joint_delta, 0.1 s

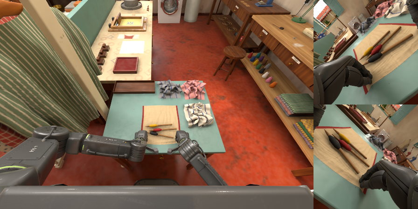R joints -15 20 -31 114 -17 -60 42, 364 -121 814, 4 0 -100, 100 0 4, 0, tips 12 34 106, 21 40 105, 6 41 106, -8 34 56, -18 33 50. L joints 44 32 -105 110 -3 -78 104, 364 67 814, 3 0 -100, -100 0 -3, 0, tips 12 -32 106, 20 -39 105, 6 -41 106, -8 -34 56, -18 -33 51. Torso joints 840. Base. Head 0 54. Camera 123 0 1500, 58 0 -81, 0 -100 0

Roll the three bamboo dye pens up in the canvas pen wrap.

R500500500496499503501500t503526488i495489494m498488493r500500497l500500498 L499500499496497504501500t501489497i498503499m499504498r500500500l500500500 B500500500 E501500
